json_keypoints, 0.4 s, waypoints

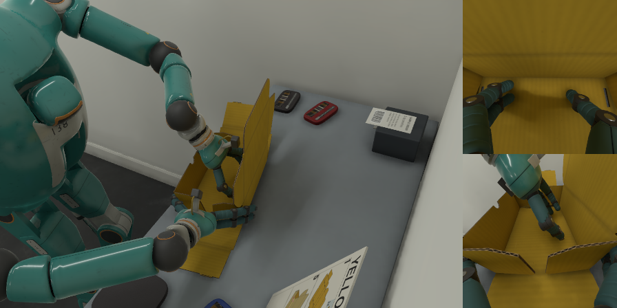R 515 -87 34, 11 90 -43, 99 -12 0, 126, tips 0 -96 131, 12 100 130, -12 96 133. L 567 4 22, 56 -2 -83, -14 -99 -7, 82, tips 0 51 145, 12 -49 147, -12 -49 146. Base. Camera 741 -689 759, -20 72 -67, 98 20 -8
{"right": {"points": [501.9, -194.6, 85.4, 442.2, -78.2, 34.0, 587.3, -95.5, 34.1], "thumb": [0.0, -96.4, 130.5], "index": [11.5, 99.6, 130.4], "middle": [-11.5, 95.6, 133.3]}, "left": {"points": [500.2, 6.5, 121.7, 559.5, -46.8, 18.5, 574.1, 54.3, 25.4], "thumb": [0.0, 50.6, 144.9], "index": [11.5, -48.9, 146.6], "middle": [-11.5, -48.7, 146.4]}, "base": [0.0, 0.0, 0.000]}

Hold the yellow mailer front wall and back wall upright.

{"right": {"points": [504.3, -195.4, 86.6, 444.7, -79.3, 34.6, 589.8, -96.1, 36.1], "thumb": [0.0, -93.5, 132.4], "index": [11.5, 95.3, 133.6], "middle": [-11.5, 94.8, 133.6]}, "left": {"points": [500.1, 7.5, 111.6, 557.9, -49.4, 7.6, 573.3, 58.8, 14.6], "thumb": [0.0, 56.7, 145.9], "index": [11.5, -49.8, 146.5], "middle": [-11.5, -51.2, 147.0]}, "base": [0.6, 0.5, 0.000]}
